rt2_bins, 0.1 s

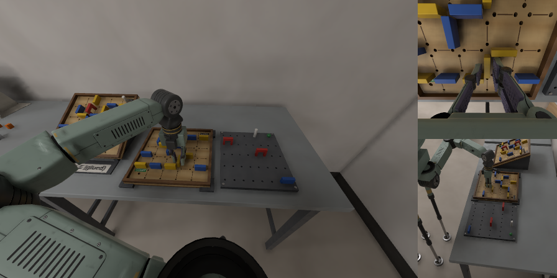R 614 147 48, 0 0 -100, 0 -100 0, 22. Base. Camera 240 5 495, 74 4 -67, 6 -100 0

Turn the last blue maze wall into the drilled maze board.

0 127 121 136 128 128 122 208 128 128 128
